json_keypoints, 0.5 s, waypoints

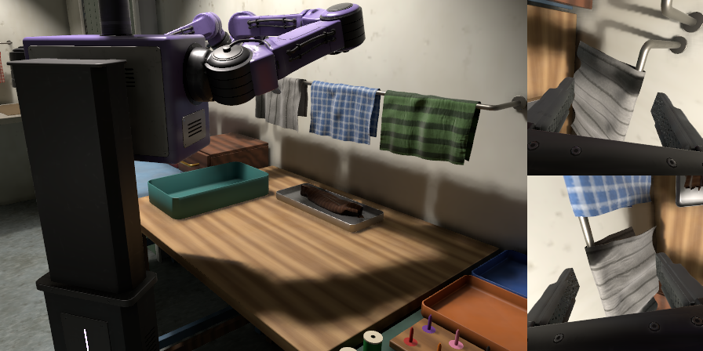R 556 -226 380, 57 -41 -71, -58 41 -70, 92. L 671 -62 380, 57 -40 -72, 58 -41 70, 92. Base. Camera -803 -587 536, 90 29 -32, 30 -95 -1
{"right": {"points": [487.6, -177.7, 465.6, 589.2, -249.2, 419.6, 523.6, -203.6, 340.7]}, "left": {"points": [602.6, -13.8, 466.2, 704.1, -85.1, 419.7, 638.4, -38.9, 341.1]}, "base": [0.0, 0.0, 0.000]}

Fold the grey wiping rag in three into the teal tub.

{"right": {"points": [508.5, -192.5, 443.2, 610.3, -263.9, 397.5, 544.9, -218.3, 318.5]}, "left": {"points": [623.4, -28.8, 443.4, 725.3, -100.2, 397.7, 660.0, -54.3, 318.6]}}
